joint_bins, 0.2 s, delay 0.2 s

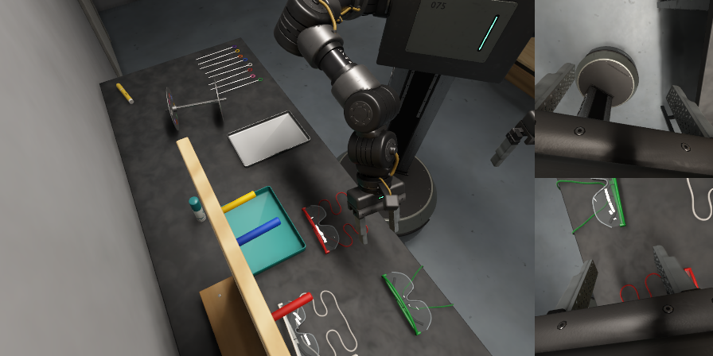R joints 108 16 -116 80 -46 7 120, 688 -82 118, 37 30 -88, 64 -77 0, 68. L joints 141 16 -132 109 -51 39 -160, 490 166 235, 0 -1 -100, 37 -93 1, 110. Torso joints 688. Camera 1060 -180 807, -52 -22 -82, -32 94 -5

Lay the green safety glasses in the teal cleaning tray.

122 115 127 105 129 135 122 157 128 128 128 128 128 128 128 255 128
